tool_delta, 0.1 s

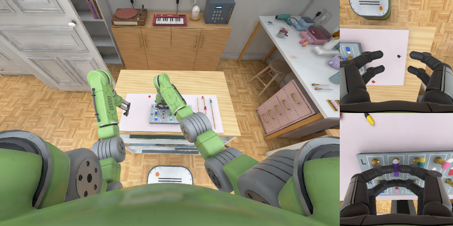R -41 728 454, 0 100 1, 100 0 -3, 6, tips 18 -11 129, 18 11 129, -18 6 130, -18 -6 131. L -301 637 362, 0 100 -8, -100 0 2, 52, tips 19 34 134, 18 -34 134, -18 -34 134, -18 34 134. Base. Camera 789, 0 87 49, 100 0 0

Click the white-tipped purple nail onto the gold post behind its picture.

R497502512500498500494t500503501i500494499m500495497r500505497 L499500500500500500499t500500500i500500500m500500500r500500500 B500500500
